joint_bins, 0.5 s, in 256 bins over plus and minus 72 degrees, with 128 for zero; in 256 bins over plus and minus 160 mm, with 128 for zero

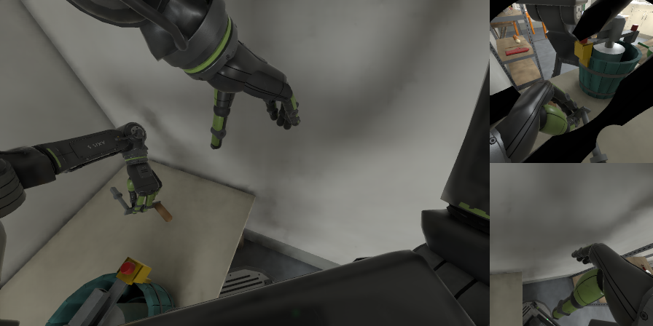R joints 144 12 -100 109 -54 112 -25, 313 -69 1241, 0 0 -100, 34 -94 0, 96, tips 15 -12 123, 21 106 124, 4 106 125, -13 107 122, -28 104 102. L joints 84 31 -111 66 -55 106 86, 387 259 921, -40 43 -81, 75 66 -2, 1, tips 15 -37 124, 24 -52 126, 6 -53 125, -10 -43 56, -22 -42 51. Torso joints 471. Base. Camera 97 -15 1433, 60 -13 -79, -22 -98 0

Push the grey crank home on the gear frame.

128 128 128 128 128 128 128 255 128 128 128 128 128 128 128 128 128 128 128 128 128 128 128 129 138 131 132 153 124 173 1 128 128 128 128 128 128 128 128 128 128 128 128 128 128 128 128 128 128 128
